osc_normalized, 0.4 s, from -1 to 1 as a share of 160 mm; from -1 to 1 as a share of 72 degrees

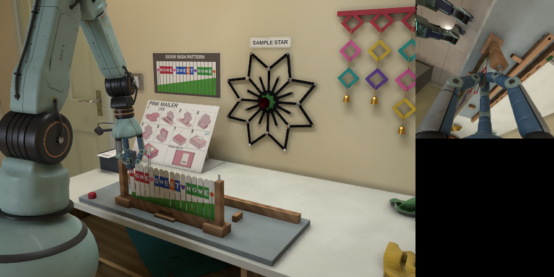R 303 109 162, 2 -9 -100, 99 15 1, 0, tips 0 -8 146, 6 4 145, -6 3 145. Base. Camera -364 -849 522, 71 66 -24, 68 -73 -2

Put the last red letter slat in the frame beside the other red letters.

[0.004, -0.019, -0.052, 0.015, 0.001, 0.001, 0.77, 0.000, 0.000, 0.000, 0.000, -0.006, 0.000, -0.006, -0.001, 0.000, 0.000, 0.000, 0.000]
